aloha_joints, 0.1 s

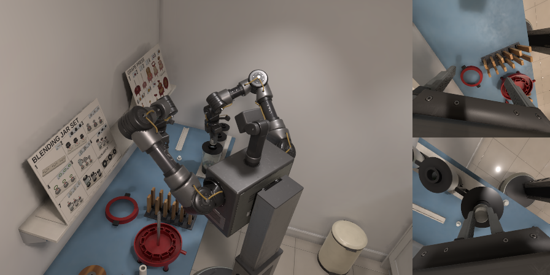R joints 127 19 -123 114 -70 26 97, 472 -210 256, -3 -17 -99, -98 19 0, 28. L joints 135 20 -117 108 -68 37 -98, 480 161 341, -1 0 -100, -100 5 1, 110. Torso joints 784. Base. Camera -523 870 1364, 56 -57 -60, -65 -75 10
[2.349, 0.350, -2.043, 1.884, -1.179, 0.641, -1.706, 1.00, 2.220, 0.339, -2.142, 1.982, -1.217, 0.461, 1.696, 0.26, 0.784, 0.000, 0.000, 0.000]

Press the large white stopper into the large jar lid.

[2.349, 0.350, -2.043, 1.884, -1.179, 0.641, -1.706, 1.00, 2.215, 0.339, -2.142, 1.986, -1.215, 0.456, 1.701, 0.00, 0.784, 0.000, 0.000, 0.000]
